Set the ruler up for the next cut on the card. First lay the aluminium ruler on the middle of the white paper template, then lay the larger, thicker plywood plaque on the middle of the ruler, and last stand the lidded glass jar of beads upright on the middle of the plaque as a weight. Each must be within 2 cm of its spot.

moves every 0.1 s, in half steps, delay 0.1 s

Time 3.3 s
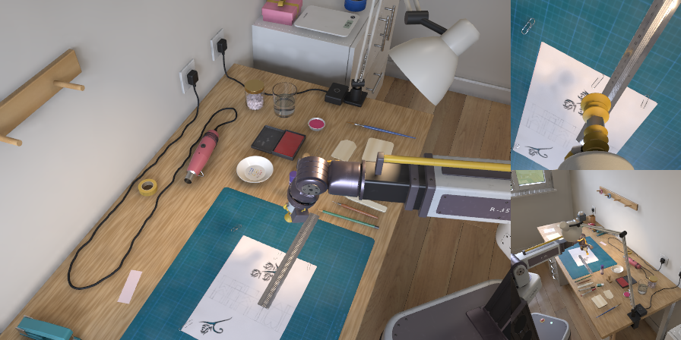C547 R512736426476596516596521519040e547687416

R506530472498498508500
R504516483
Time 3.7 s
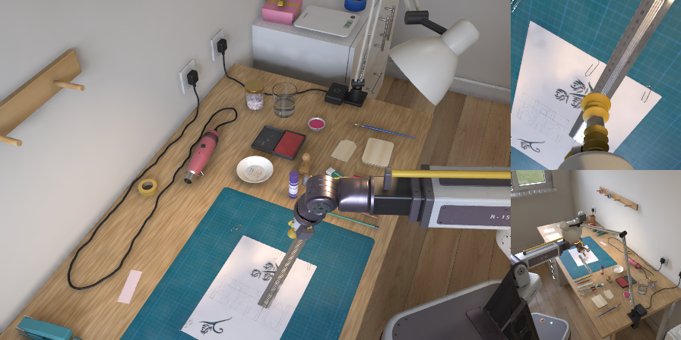C547 R513741421471595515595526520040e552693411

hold
R501500502500498500460
R500516500499498498500
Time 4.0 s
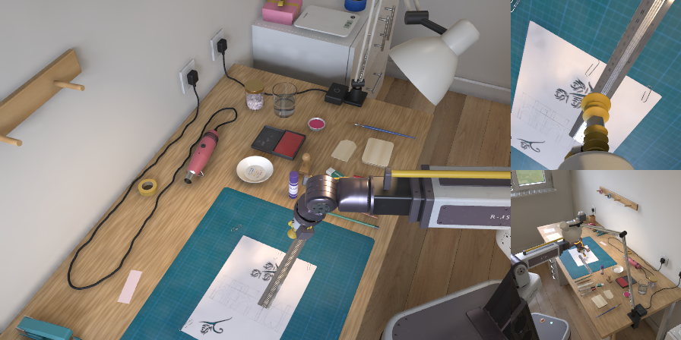C547 R513741421471595515595525520040e552693411

R501540497499500494500
R501568494496500490500
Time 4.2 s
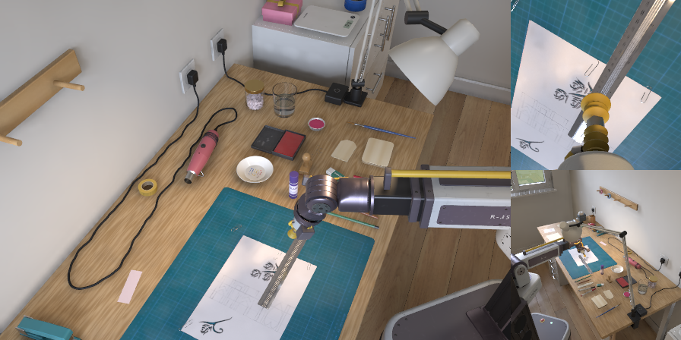C547 R513742421472595514594525521000e552694411

R502588492494500487500
R500590493494500490500
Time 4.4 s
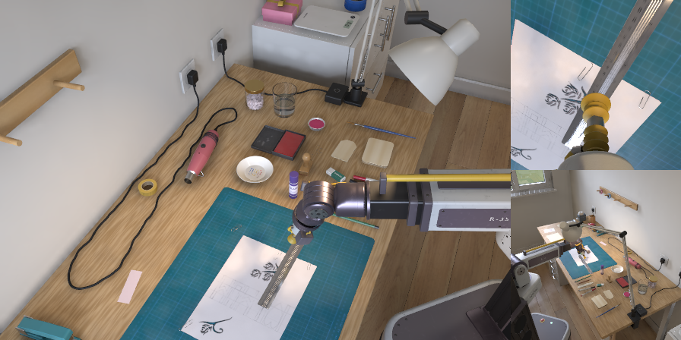C547 R513748420475596513595522520000e550699411

R496572498496500493500
R496548500
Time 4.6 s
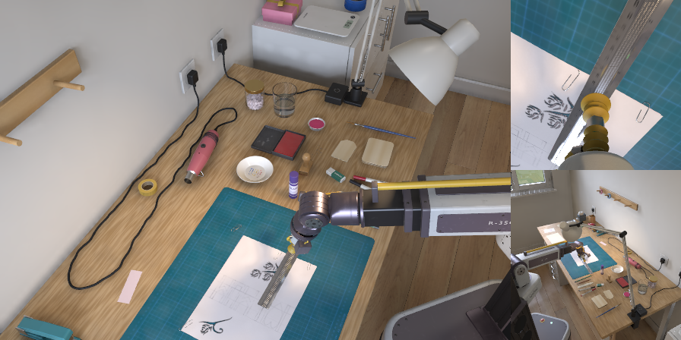C547 R513757420478597511596519520000e548706411

R495528503499500498500
R498516501
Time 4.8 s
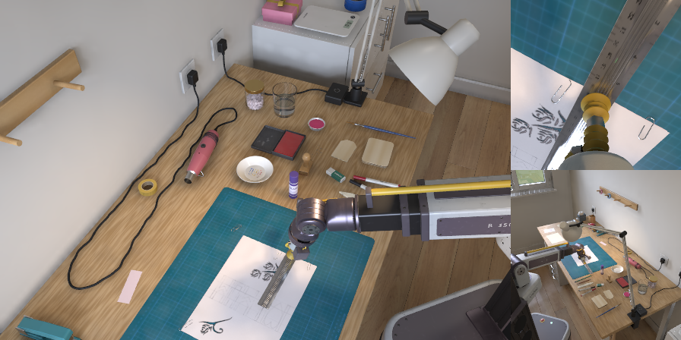C547 R513763420480597510596518520000e547710412

hold
R500502500
